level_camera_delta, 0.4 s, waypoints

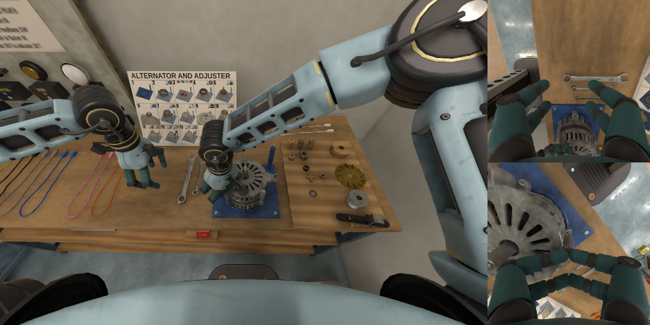R -65 467 236, -6 100 6, -68 0 -73, 0, tips 19 -8 108, 19 8 108, -19 5 107, -19 -5 107. L -259 413 254, 0 100 1, 1 -1 100, 55, tips 19 35 132, 19 -36 131, -19 -35 131, -19 35 131. Base. Head 0 54. Camera 577, 0 81 58, 100 0 0

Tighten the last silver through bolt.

R502501505501532500499t500511491i500484488m500487489r500513489 L499500501500500500499t500501500i500500500m500500500r500500500 B500500500 E500500
